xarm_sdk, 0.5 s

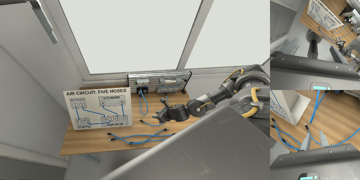R 358 -313 122, 52 22 -83, 35 -94 -3, 30. L 449 81 678, 0 0 -100, 0 -100 0, 110. Base. Head -27 51. Camera 117 -35 807, 56 -29 -78, -46 -89 0
right.set_servo_cartesian([358.3, -313.5, 121.8, -178.0, -34.1, 19.3])
right.set_gripper_position(230)
left.set_servo_cartesian([449.5, 81.3, 677.7, -180.0, 0.0, 0.0])
left.set_gripper_position(850)
base.move(0.0, 0.0, 0.0)
head.move(-27.1, 51.0)

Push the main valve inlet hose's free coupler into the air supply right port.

right.set_servo_cartesian([367.5, -253.3, 57.4, -179.9, -35.8, 31.4])
left.set_servo_cartesian([450.0, 81.4, 677.7, -180.0, 0.0, 0.0])
base.move(-0.1, 0.0, 0.0)
head.move(-27.0, 50.9)
